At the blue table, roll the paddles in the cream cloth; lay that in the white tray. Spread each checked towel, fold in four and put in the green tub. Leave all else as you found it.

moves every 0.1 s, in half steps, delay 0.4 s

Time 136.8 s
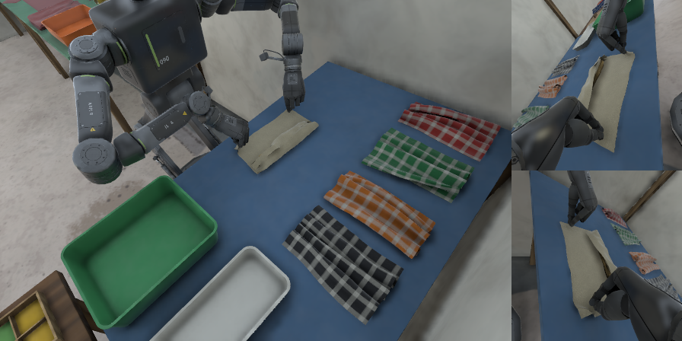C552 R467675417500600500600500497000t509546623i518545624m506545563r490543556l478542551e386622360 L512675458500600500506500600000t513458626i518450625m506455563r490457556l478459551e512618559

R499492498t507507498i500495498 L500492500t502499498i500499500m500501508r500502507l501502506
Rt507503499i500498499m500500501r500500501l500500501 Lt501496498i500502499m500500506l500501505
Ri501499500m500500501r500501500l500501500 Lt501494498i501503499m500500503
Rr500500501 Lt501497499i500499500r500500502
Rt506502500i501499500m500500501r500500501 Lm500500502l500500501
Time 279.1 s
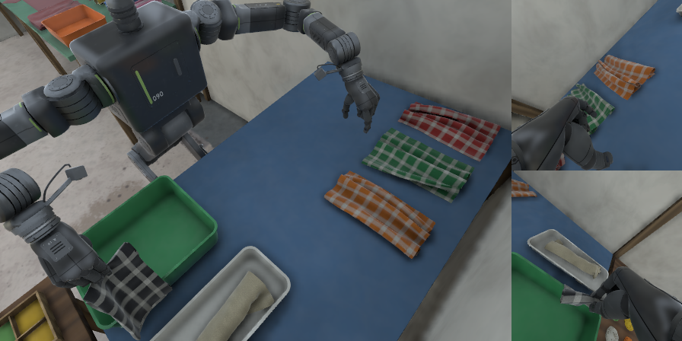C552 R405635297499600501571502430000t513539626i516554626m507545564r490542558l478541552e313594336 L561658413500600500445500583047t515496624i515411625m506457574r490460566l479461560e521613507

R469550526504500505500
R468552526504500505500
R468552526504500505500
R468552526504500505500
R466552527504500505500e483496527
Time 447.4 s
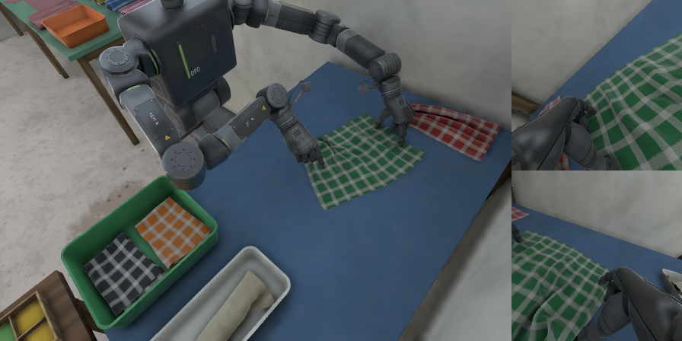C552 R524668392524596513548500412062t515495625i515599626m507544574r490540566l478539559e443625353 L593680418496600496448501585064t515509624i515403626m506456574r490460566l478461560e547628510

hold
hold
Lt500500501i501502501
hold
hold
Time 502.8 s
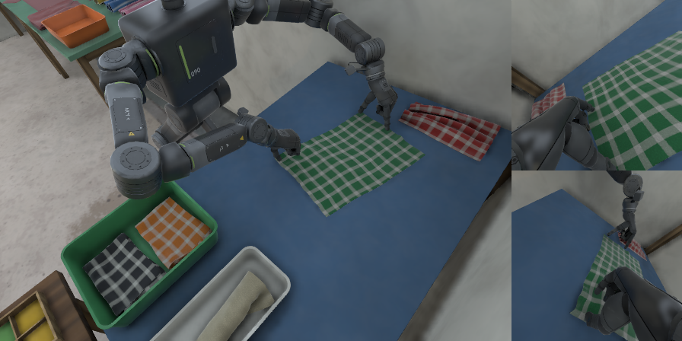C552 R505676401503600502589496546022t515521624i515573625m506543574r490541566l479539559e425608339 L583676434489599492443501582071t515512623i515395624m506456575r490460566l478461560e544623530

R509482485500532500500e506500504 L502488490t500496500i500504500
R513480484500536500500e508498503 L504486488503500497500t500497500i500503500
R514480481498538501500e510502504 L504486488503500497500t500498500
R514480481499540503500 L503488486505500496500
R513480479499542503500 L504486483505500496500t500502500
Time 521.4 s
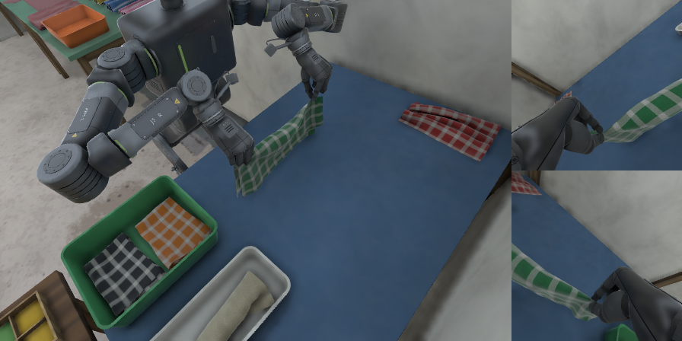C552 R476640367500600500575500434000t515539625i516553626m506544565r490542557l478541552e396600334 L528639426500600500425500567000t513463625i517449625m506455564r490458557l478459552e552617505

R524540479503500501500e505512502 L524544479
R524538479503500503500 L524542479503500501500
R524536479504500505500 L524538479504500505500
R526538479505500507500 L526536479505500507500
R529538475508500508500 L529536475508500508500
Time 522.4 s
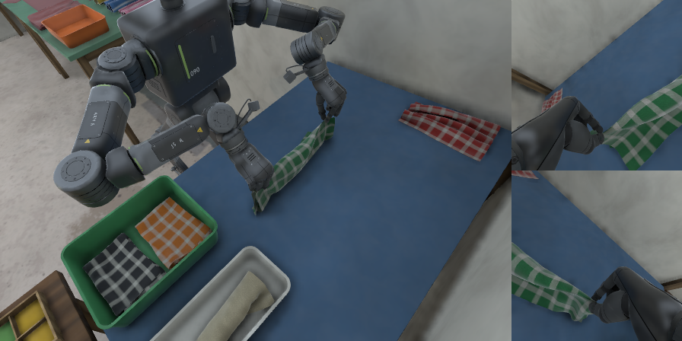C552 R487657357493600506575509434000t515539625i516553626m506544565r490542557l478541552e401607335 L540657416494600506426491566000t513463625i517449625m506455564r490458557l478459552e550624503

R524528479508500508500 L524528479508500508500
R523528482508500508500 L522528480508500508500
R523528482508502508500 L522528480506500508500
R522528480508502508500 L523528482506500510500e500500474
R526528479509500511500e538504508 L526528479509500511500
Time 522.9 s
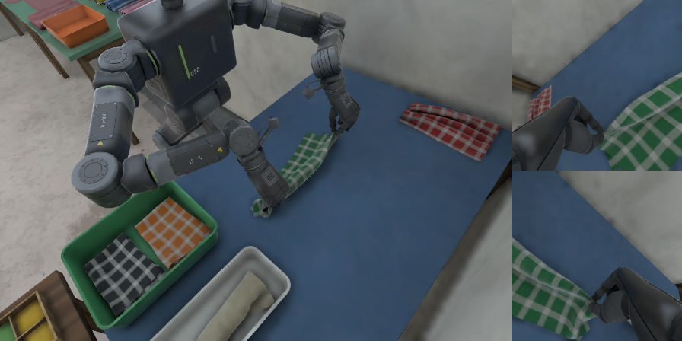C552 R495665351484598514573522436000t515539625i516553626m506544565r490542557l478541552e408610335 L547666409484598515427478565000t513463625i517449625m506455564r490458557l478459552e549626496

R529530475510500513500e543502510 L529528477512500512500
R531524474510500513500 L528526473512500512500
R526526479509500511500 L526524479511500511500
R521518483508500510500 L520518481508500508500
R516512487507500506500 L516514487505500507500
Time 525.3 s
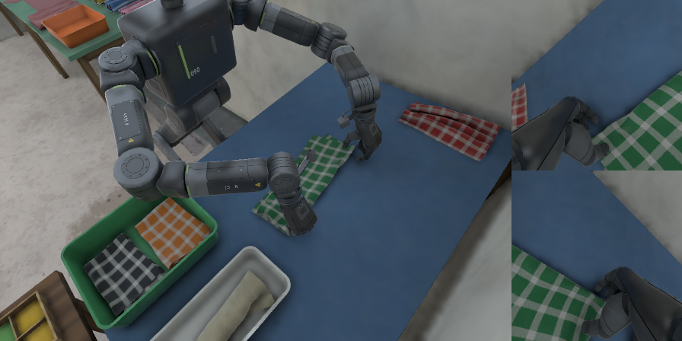C552 R506676341470591527568541439044t515505625i515585625m506544572r490540566l479539559e425613340 L558677399469591527432459561028t515482624i515424625m506455572r490460565l479461558e546626480

R494472507494496490500i500495501 L496470506492504490500
R495462509491494489500i500492502 L495462509489508489500
R493460509488492488500 L494460511488508488500
R495462509491492489500 L493464509489508489500
R496472506494494492500 L495472509492506492500
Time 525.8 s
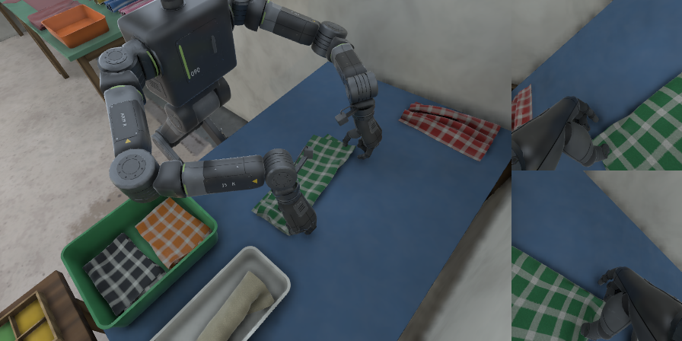C552 R506673341474594523571534439051t515504625i515597624m506544574r490540566l479539560e422612339 L558673400475594523431465563028t515483624i515424626m506456575r490460566l478461559e547625483

R497484503496496495500 L498484505
hold
hold
L496498502499504498500
L493498505497508499500
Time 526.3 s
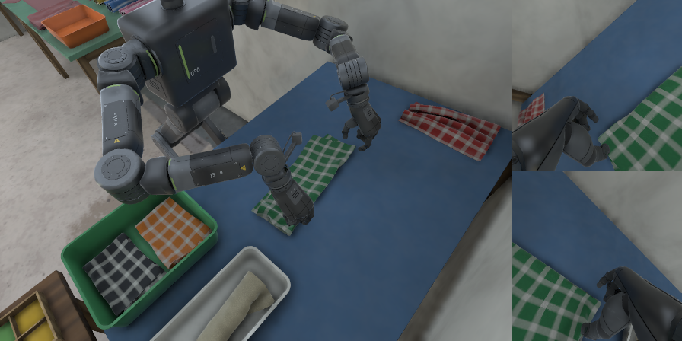C552 R505666342481597515577525441048t515504625i515590626m506544574r490540566l479539560e417610337 L558666401483597517432476569028t515483624i515424626m506456575r490460566l478461559e549624489

L488498507497514497500
L483496511495518498500
L479496513495524498500
L474496515495528498500
L470496517494532496500
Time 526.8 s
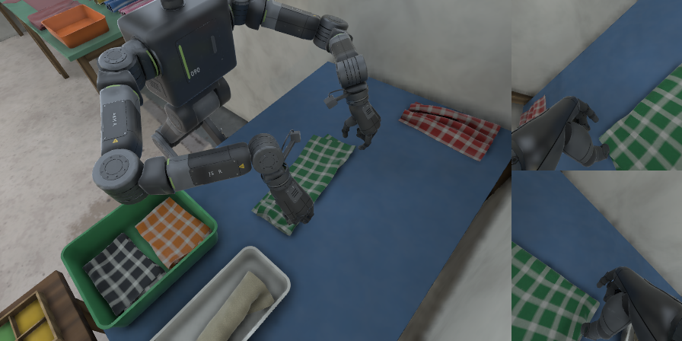C552 R505666342481597514577524441048t515504625i515590626m506544574r490540566l479539560e417610337 L557666402484597517434477572028t515483624i515424626m506456575r490460566l478461559e549624490

L468496517491536495500
L469496519491538495500
L467496520492540497500e503494538
L466496518493540499500
L466496518493538499500
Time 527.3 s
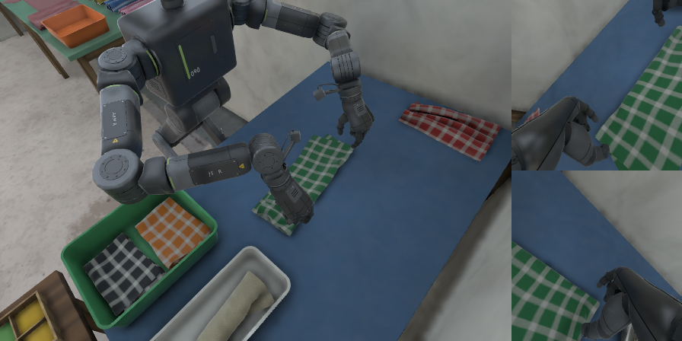C552 R505666342481597514577524441048t515504625i515590626m506544574r490540566l479539560e417610337 L552665405491598515451482585028t515483624i515424626m506456575r490460566l478461559e549625497

L468496517493536499500
L470498517493536499500
L472500516493536499500
L469504515496536500500
L467508516496538502500
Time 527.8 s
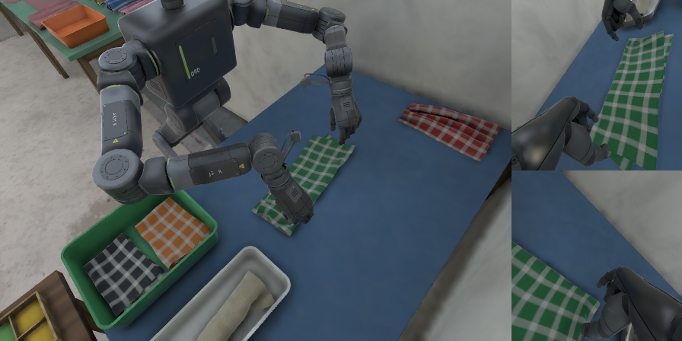C552 R505666342481597514577524441048t515504625i515590626m506544574r490540566l479539560e417610337 L544665409498599511481489598028t515483624i515424626m506456575r490460566l478461559e550624506

L467512514496540502500
L465516515494540502500
L465518515494540502500
L467518514494540502500
L470518512494538502500
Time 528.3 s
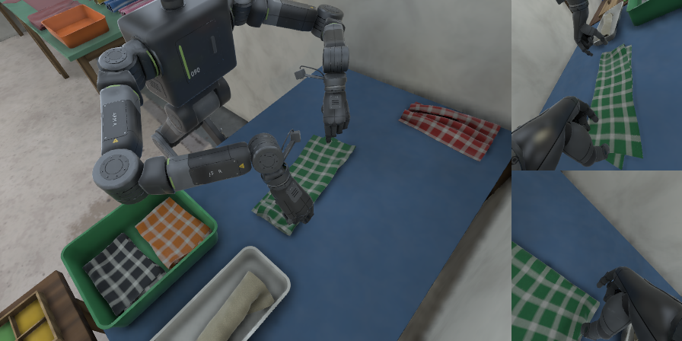C552 R505666342481597514577524441048t515504625i515590626m506544574r490540566l479539560e417610337 L538666412501600507512493599028t515483624i515424626m506456575r490460566l478461559e549624510

L472518511496534502500
L476516510496528502500
L483510507498520501500
L489506505498512501500
L493502503
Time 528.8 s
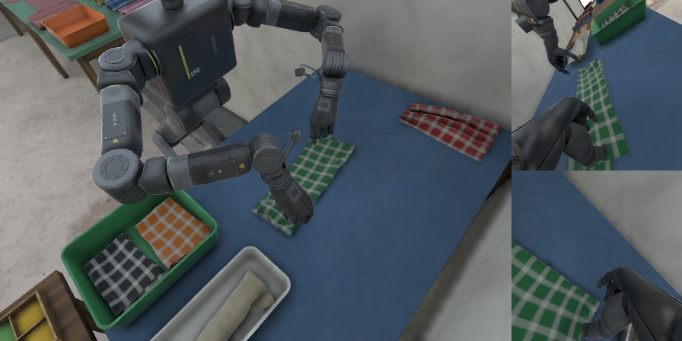C552 R505666342481597514577524441048t515504625i515590626m506544574r490540566l479539560e417610337 L530671415501600502544498590028t515483624i515424626m506456575r490460566l478461559e548627512

L496500502500502500500
hold
hold
hold
L497506503500504500500
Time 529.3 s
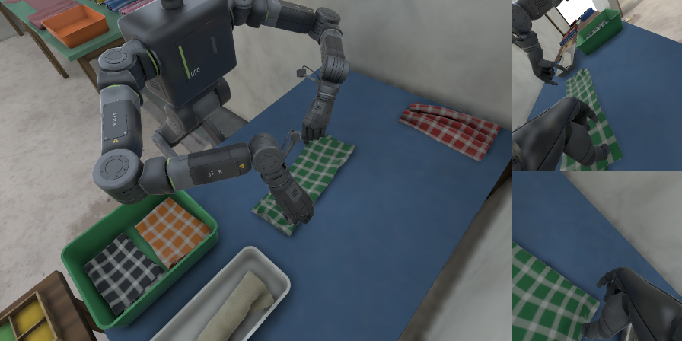C552 R505666342481597514577524441048t515504625i515590626m506544574r490540566l479539560e417610337 L527673416500600500555500584028t515483624i515424626m506456575r490460566l478461559e547628512

L495514504500508500500
L496520506500510500500
L495520504500510500500
L497520503
L498516501
L501512502
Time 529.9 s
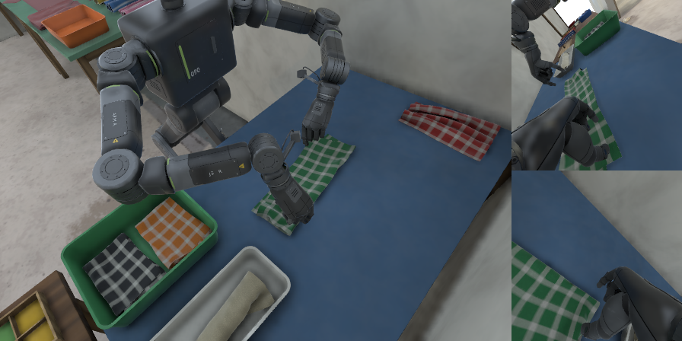C552 R505666342481597514577524441048t515504625i515590626m506544574r490540566l479539560e417610337 L527675417500600500558500582028t515483624i515424626m506456575r490460566l478461559e547629512

L498506501
hold
hold
L499502503
hold
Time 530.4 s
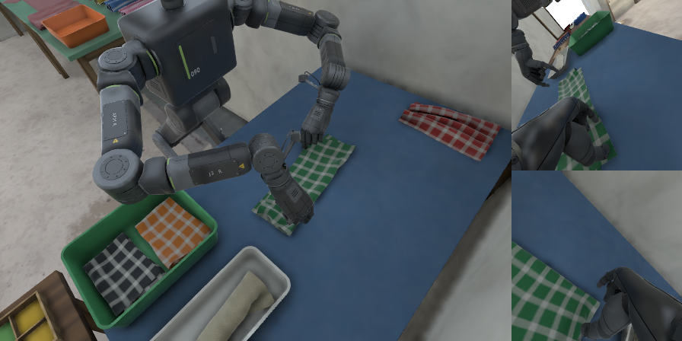C552 R505666342481597514577524441048t515504625i515590626m506544574r490540566l479539560e417610337 L526679417500600500561500579028t515483624i515424626m506456575r490460566l478461559e546630511

hold
Lt500495500i500505500
hold
Lt500495500i500506500
Lt500496500i500506500
Lt500496500i500506500
Lt500496500i501507500
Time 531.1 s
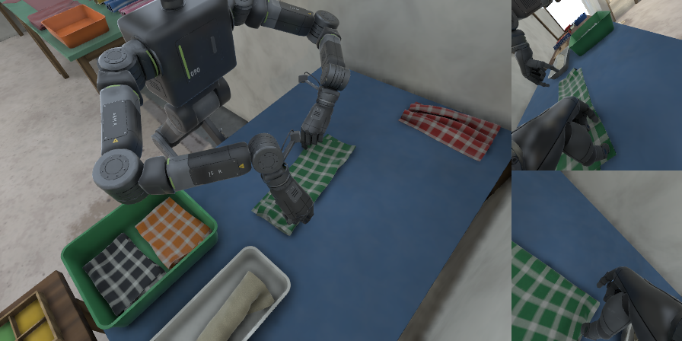C552 R505666342481597514577524441048t515504625i515590626m506544574r490540566l479539560e417610337 L526679417500600500561500579024t515480624i515426626m506456574r490460566l478461559e546630512

Lt500496500i501507500
Lt500496500i501507499
Lt500496500i501508499
Lt500496500
Lt500496500i500505500
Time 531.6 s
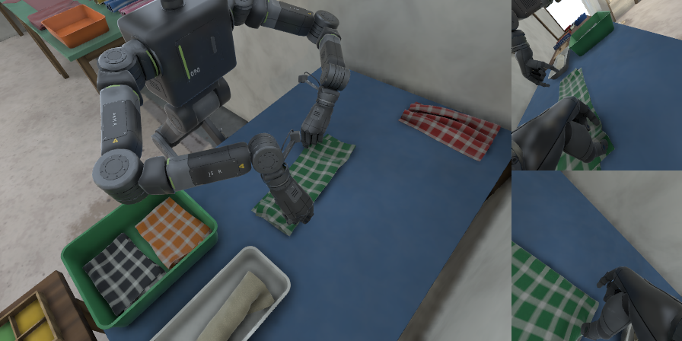C552 R505666342481597514577524441048t515504625i515590626m506544574r490540566l479539560e417610337 L526679417500600500561500579015t515475624i515432626m506456574r490460566l478461559e546630512

Lt500495500i500504500
Lt500495500i500504500
Lt500495500i501505500
Lt500495500i501505500
Lt500495500i501506500
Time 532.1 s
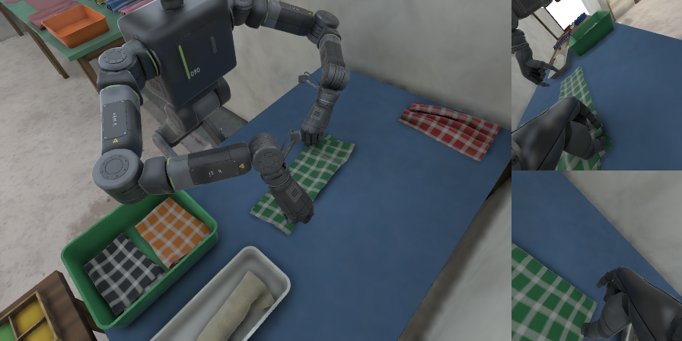C552 R505666342481597514577524441048t515504625i515590626m506544574r490540566l479539560e417610337 L526679417500600500561500579006t515469625i516440625m506456574r490460566l478461559e546630512

Lt500495500i501506500
Lt500494499i501507498
Lt500493500i501508498
Lt500495498i500505498
Lt501490497i502510497m500500497r500500498l501500499
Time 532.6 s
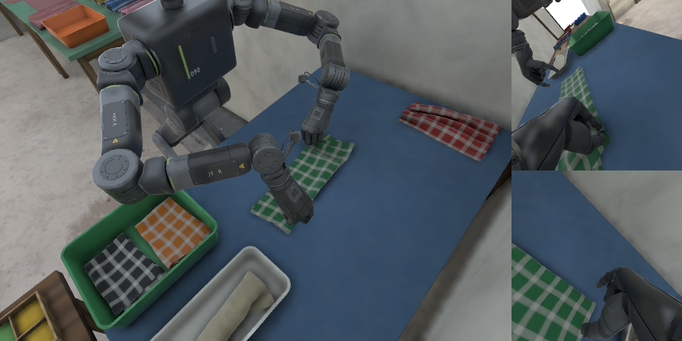C552 R505666342481597514577524441048t515504625i515590626m506544574r490540566l479539560e417610337 L526679417500600500561500579000t515463625i516445626m506456574r490460566l478461559e546630511

Lt501489496i502512496r500500497l501500497
Lm500500497r500500497
Lm500500497r500500497l500500497
Lm500500497r500500497
Lm500500497r500500497l500499498
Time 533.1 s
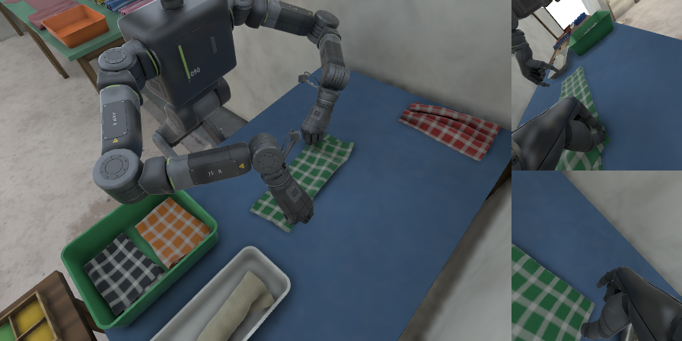C552 R505666342481597514577524441048t515504625i515590626m506544574r490540566l479539560e417610337 L527679417500600500561500579000t515462625i517447626m506456572r490460564l479461558e546630511

Lm500500497r500500497l500499498
Lm500500497
Lm500500497r500499498l500499498
Lm500499498
hold
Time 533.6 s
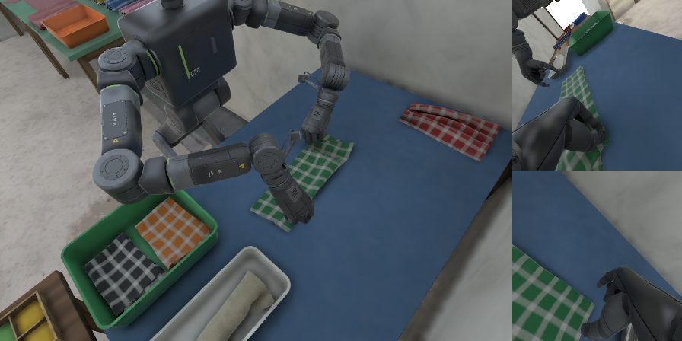C552 R505666342481597514577524441048t515504625i515590626m506544574r490540566l479539560e417610337 L526679417500600500561500579000t515462625i516447626m506456568r490460560l479460554e546630511

Lr499499499
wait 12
L502494499
L505486496
L508472492t501490497e508484492
L510462492
L508462494
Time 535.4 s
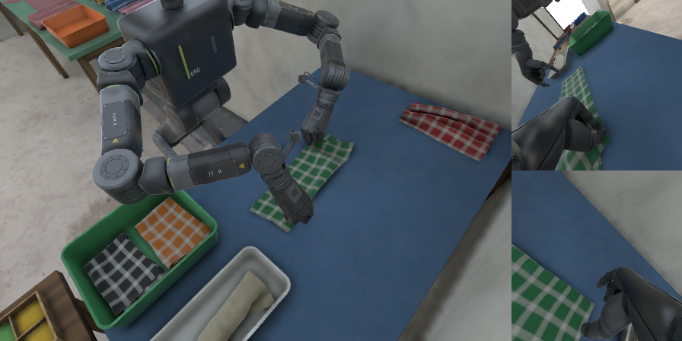C552 R505666342481597514577524441048t515504625i515590626m506544574r490540566l479539560e417610337 L527679417500600500561500579000t515462625i516447626m506455565r490458557l478459552e546630511

L507472495
L503484497
hold
L498498501
hold
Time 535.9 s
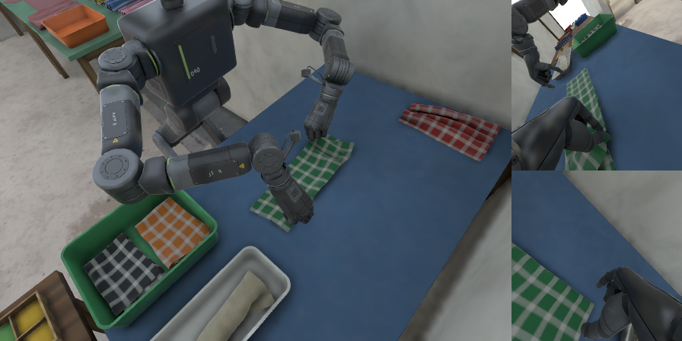C552 R505666342481597514577524441048t515504625i515590626m506544574r490540566l479539560e417610337 L529672415500600500561500579000t515461625i516447626m506455565r490458557l478459552e548627510

hold
L506500500500502500500
L512502497500504500500
L518506497500506500500
L518510497
L513514501500504500500
L507516506
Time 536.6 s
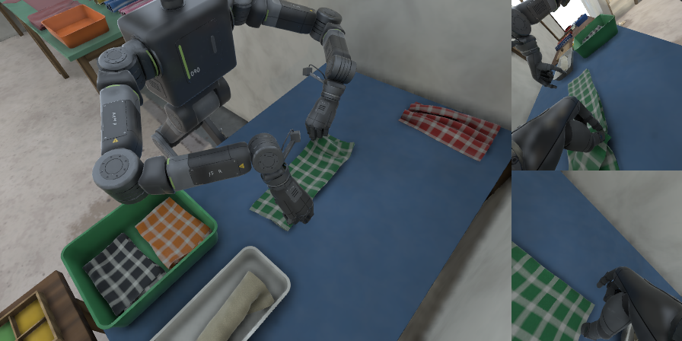C552 R505666342481597514577524441048t515504625i515590626m506544574r490540566l479539560e417610337 L530672415500600500562500579000t515462625i516447626m506455565r490458557l478459552e548627509

L501518508
L501520508
L499518507
L498512505
L499506503
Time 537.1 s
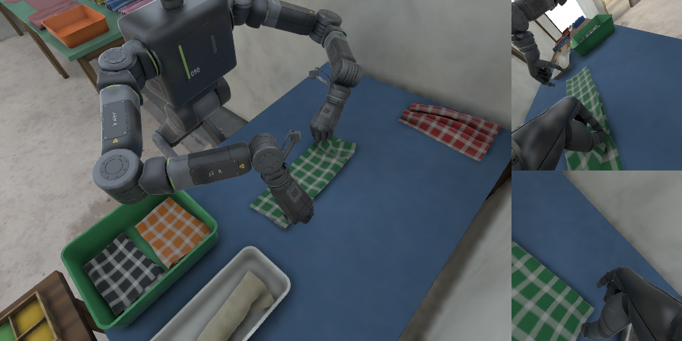C552 R505666342481597514577524441048t515504625i515590626m506544574r490540566l479539560e417610337 L533676415500600501564500577000t515461625i516447626m506455565r490458557l478459552e548628508

hold
hold
hold
Lt500493498i501507498m500500501r500500501l500500501
Lt500505499i500495500m500501504r500501504l501501503
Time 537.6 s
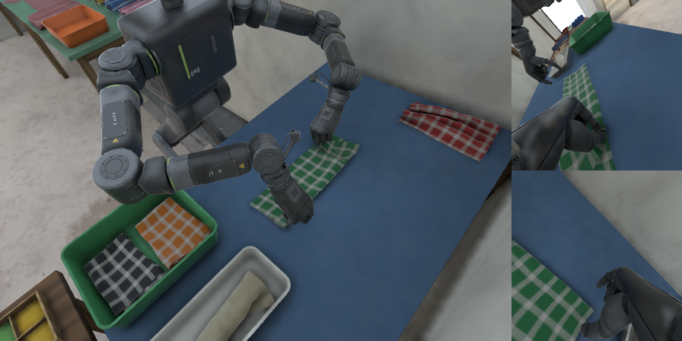C552 R505666342481597514577524441048t515504625i515590626m506544574r490540566l479539560e417610337 L533679416500600501564500577000t515461625i516447626m506455565r490458557l478459552e547629509

L499498503t500518500i498478501m500501508l500501503
Lt500521499i498476500m500501508r500501507l501502505
Li499477499
Li500487497r500501503l501501504
Lt500503500i500497498r500500501l500500502
Li500502499
hold
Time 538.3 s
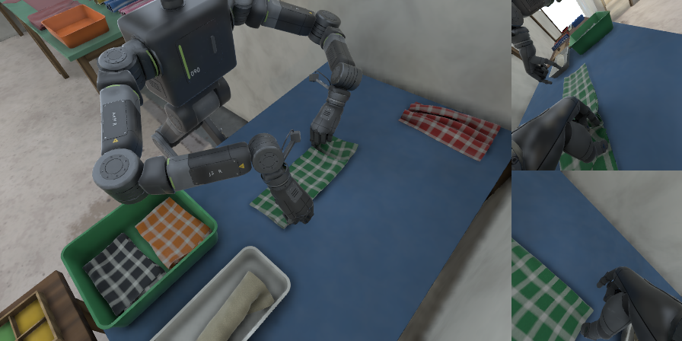C552 R505666342481597514577524441048t515504625i515590626m506544574r490540566l479539560e417610337 L534679416500600501564500577026t515481624i515424627m507457574r490460565l479461558e547629509

L501498502i500502501
L502498504
L502498506
L503498507
L503498507
L505498507
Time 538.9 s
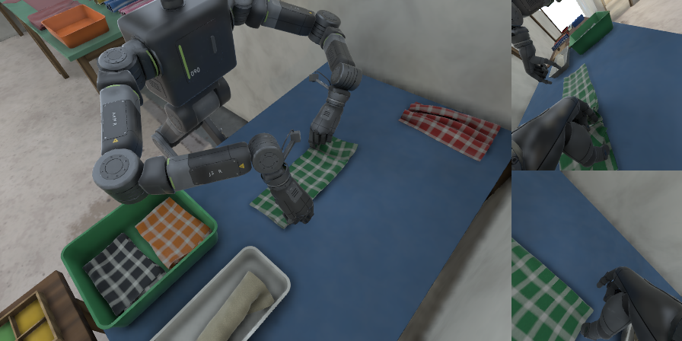C552 R505666342481597514577524441048t515504625i515590626m506544574r490540566l479539560e417610337 L534679416500600501564500577030t515484624i515422625m507457574r490460566l478461560e547629509

L505498507
L506498508
L504498509
L503498507
L502498506
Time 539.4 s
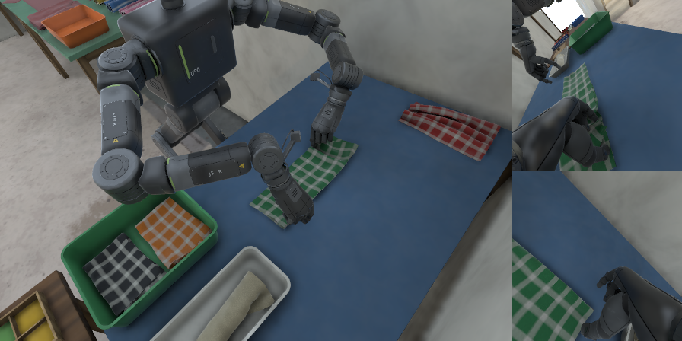C552 R505666342481597514577524441048t515504625i515590626m506544574r490540566l479539560e417610337 L535679417500600500564500577030t515484624i515423626m507457574r490460566l478461560e547629511

L502496506
L502494506
L502488506
L502484506
L505478507497498499500
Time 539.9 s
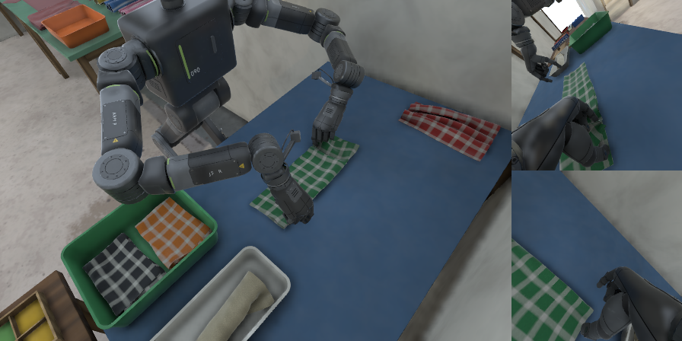C552 R505666342481597514577524441048t515504625i515590626m506544574r490540566l479539560e417610337 L536679419500600501564500577030t515484624i515423626m507457574r490460566l478461560e547628512

L509472505499494498500
L512464504500488500500
L512458504500484500500
L512460504500484500500
L510466504500486500500
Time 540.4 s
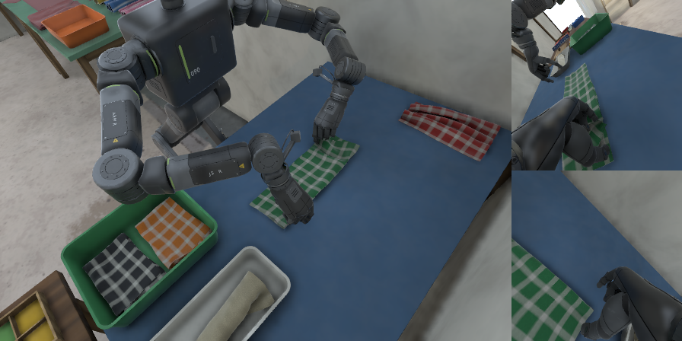C552 R505666342481597514577524441048t515504625i515590626m506544574r490540566l479539560e417610337 L537676420500600500563500578030t515484624i515423626m507457574r490460566l478461560e547627514

L505476502500490500500
L503488501
hold
hold
hold
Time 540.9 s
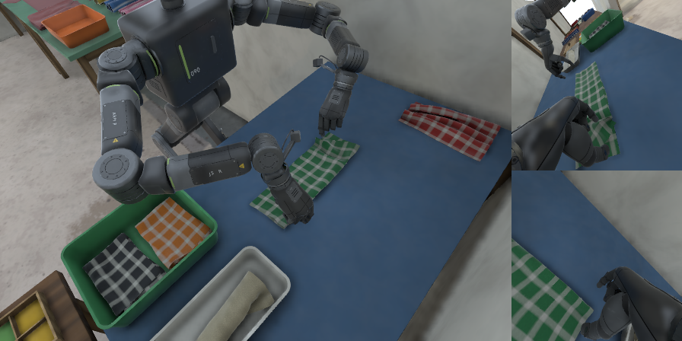C552 R505666342481597514577524441048t515504625i515590626m506544574r490540566l479539560e417610337 L541667421500600500554500584030t515484624i515423626m507457574r490460566l478461560e548623516

hold
hold
L496498500
hold
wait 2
R499496503500496500500 L501496502500496500500t500502500i500497500
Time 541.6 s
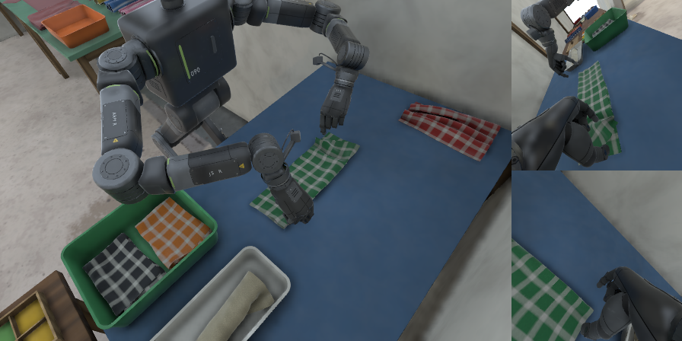C552 R505666342481597514577524441048t515504625i515590626m506544574r490540566l479539560e417610337 L541667421500600500552500585030t515484624i515423626m507457574r490460566l478461560e548623516

R500496506499492498500 L505496502500492500500t500508500i500492500
R503492514498486496500 L514492503500486500500t500513500i500487500
R506492519498482496500e499494498 L519490505500482500500t500516500i500484500
R507490523498476494500e499492498 L526486506500476500500t500516500i500484499e502484516
R509490527498470494500 L531486507500470500500t500514499i500487498
R510488530499466492500 L535482507500466500500
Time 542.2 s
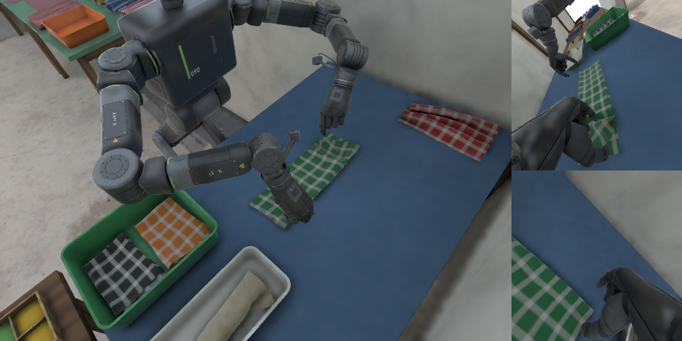C552 R506665343481597513579523443048t515504625i515590626m506544574r490540566l479539560e417610337 L542666421500600500550500587037t515489624i515417626m507457574r490460566l478461560e548623517

R511488532499464492500 L537482506499462498500
R510490535499462492500 L541482505499460498500
R512490538497460493500 L542484507500460500500
R512490538497460493500 L542484507500460500500
R513490536500462494500 L542484507500460500500
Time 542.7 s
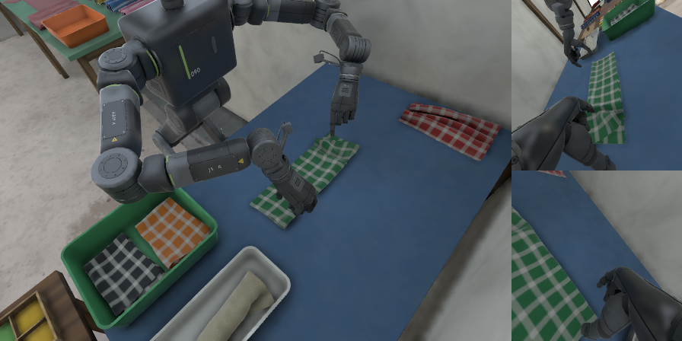C552 R508663349483598507591518463048t515504625i515590626m506544574r490540566l479539560e417609337 L549663422499600500528500596069t514510624i515396624m507457574r490460566l478461560e548619521

R512494534500464494500 L539486506499462498500
R509496533500466494500 L537488506499464498500
R509498531500468496500 L535490505500466500500
R509498533500468496500 L535492505500466500500
R509502533502468495500e515502505 L536494504500464500500
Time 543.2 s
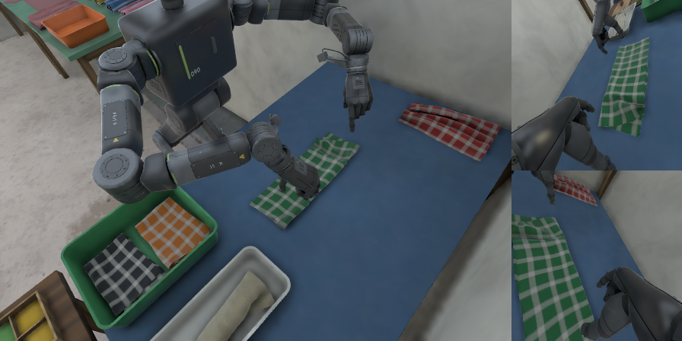C552 R512661357488599501599513494048t515504625i515590626m506544574r490540566l479539560e418610337 L560660423500600500494500600070t514511623i515396624m507457574r490460566l478461560e548617524

R510504535502466495500 L539494506501462497500
R511506537502464495500 L539492506501460497500
R510508539502464495500 L538492504500460500500
R510508539502464495500 L540492503500460500500
R511508537503466497500 L540494503500460500500
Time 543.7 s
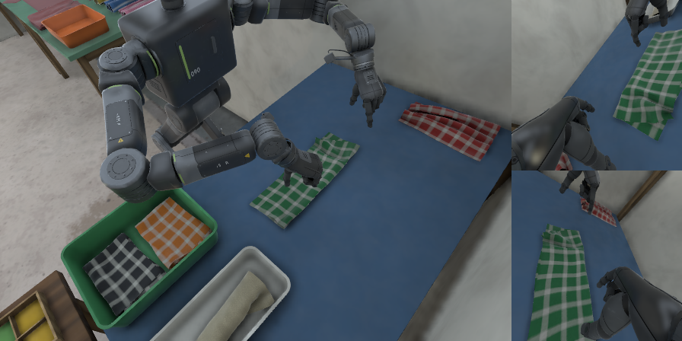C552 R515662365492600498597508522048t515504625i515590626m506544574r490540566l479539560e421611338 L569659425499600500465500594070t514511623i515396624m507457574r490460566l478461560e548617524

R511508537503466497500 L539494506501462497500
R510508535503468497500 L535494505500464500500e506496482
R507508534502470495500 L532494504500466500500
R506508530503474497500 L529494503500468500500
R504508524503478497500 L525496503501474497500
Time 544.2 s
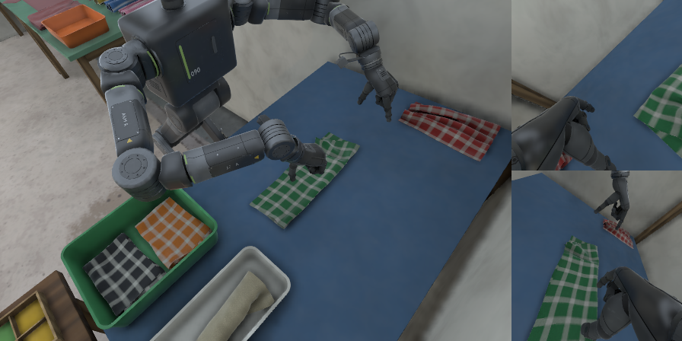C552 R519664374496600498587504550048t515504625i515590626m506544574r490540566l479539560e426614341 L579657425500600500436500577070t515511623i515396624m507457574r490460566l478461560e549618521

R504504520503482497500 L520496502501478497500
R503502514501486497500 L513496501500484500500
R501502508500492500500 L506496500500490500500
R498500505500496500500 L503496501
hold
